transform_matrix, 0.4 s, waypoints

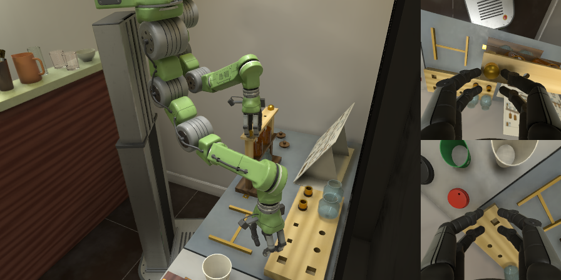R 369 -502 131, 0 0 -100, -48 88 0, 24, tips 19 -20 146, 18 20 147, -18 20 146, -18 -20 147. L 361 -71 279, 6 -1 -100, 25 97 0, 34, tips 18 25 147, 18 -25 146, -18 -24 147, -18 25 146. Base. Camera 277 -1140 878, -7 86 -51, 100 5 -6
right matrix: -0.878 -0.479 0.001 0.369 -0.479 0.878 -0.005 -0.502 0.002 -0.005 -1.000 0.131; gripper: 0.024; thumb: 0.019 -0.020 0.146; index: 0.018 0.020 0.147; middle: -0.018 0.020 0.146; ring: -0.018 -0.020 0.147
left matrix: -0.967 0.247 0.064 0.361 0.247 0.969 -0.013 -0.071 -0.065 0.003 -0.998 0.279; gripper: 0.034; thumb: 0.018 0.025 0.147; index: 0.018 -0.025 0.146; middle: -0.018 -0.024 0.147; ring: -0.018 0.025 0.146
base: 0.000 0.000 0.000

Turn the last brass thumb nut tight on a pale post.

right matrix: -0.878 -0.479 0.002 0.369 -0.479 0.878 -0.004 -0.502 0.001 -0.004 -1.000 0.131
left matrix: -0.799 -0.599 0.055 0.359 -0.597 0.801 0.047 -0.056 -0.072 0.004 -0.997 0.279; gripper: 0.033; index: 0.018 -0.025 0.147; ring: -0.018 0.024 0.146
